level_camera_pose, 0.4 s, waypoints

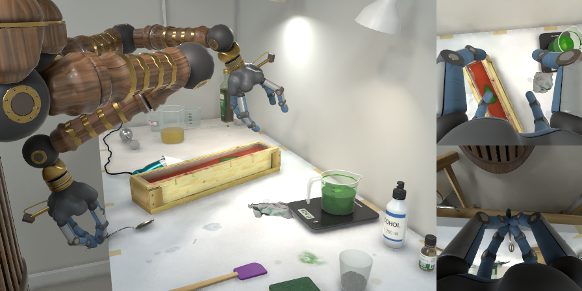R -345 566 942, 31 94 13, 34 -24 91, 5, tips 0 -13 176, 13 0 175, 1 12 175, -12 -1 175. L 142 313 1279, 49 87 12, 75 -35 -56, 133, tips 0 76 179, 76 0 179, 0 -77 179, -76 0 179. Camera 572, -1 31 95, 100 3 0
R414641486531594513534476591005t500500500i500500500m500500500r500500500 L536578570549587512575465444133t500500500i500500500m500500500r500500500

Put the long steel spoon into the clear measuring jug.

R416640486531594513534476591000t500501499i496500498m500497498r504501498
